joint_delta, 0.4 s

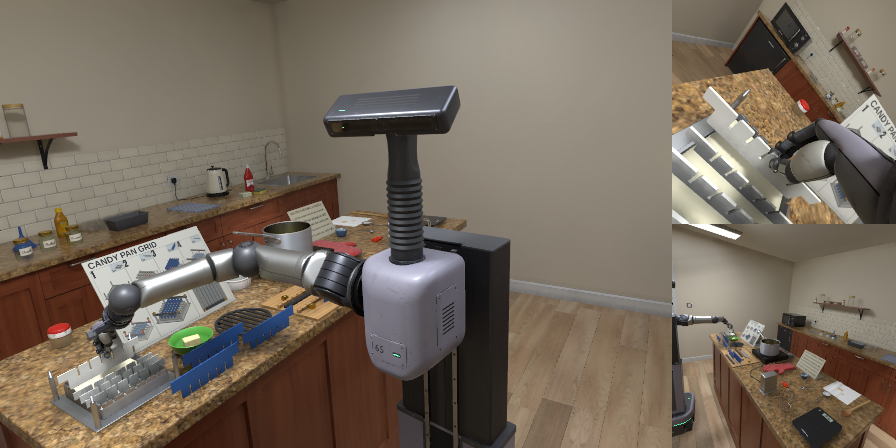R joints 132 87 41 74 -130 -69 79, 417 -655 102, 4 -13 -99, 14 -98 13, 0, tips 13 35 104, 20 44 105, 6 44 105, -8 36 47. Torso joints 827. Base. Camera 727 489 657, -68 -68 -26, -69 72 -8

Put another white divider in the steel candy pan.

R505513502501492498495501t504529484i496484492m498485491r500500500 B500500500
